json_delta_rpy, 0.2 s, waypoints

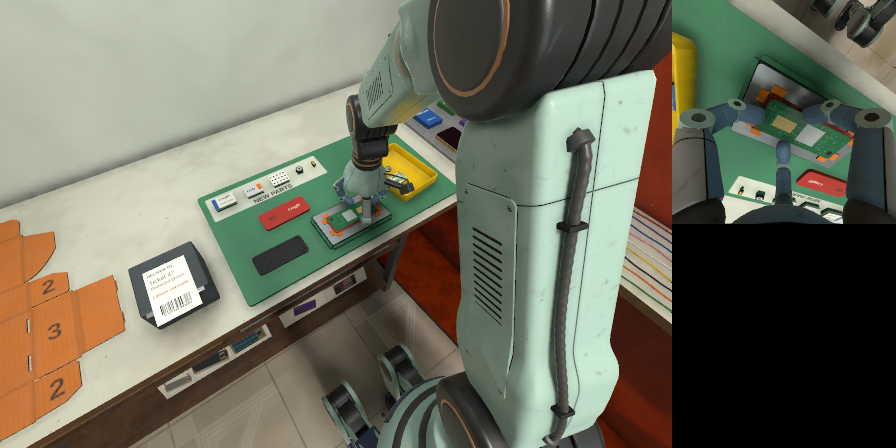R 394 -122 826, 0 -1 -100, 0 100 -1, 45, tips 0 -31 133, 27 15 133, -26 15 133. Base. Camera 46 170 1384, 50 -32 -81, -53 -84 0

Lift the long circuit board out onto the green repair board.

{"arm": {"position": {"x": 0.6, "y": 0.9, "z": 5.0}, "rotation": {"roll": 0.0, "pitch": -0.1, "yaw": 0.0}, "grip": 0.21, "thumb": {"thumb_x": 0.0, "thumb_y": 3.4, "thumb_z": -1.8}, "index": {"index_x": -4.4, "index_y": -1.6, "index_z": -1.8}, "middle": {"middle_x": 4.3, "middle_y": -1.5, "middle_z": -2.1}}, "base": {"forward": -0.1, "left": 0.0, "turn_left": 0.0}}
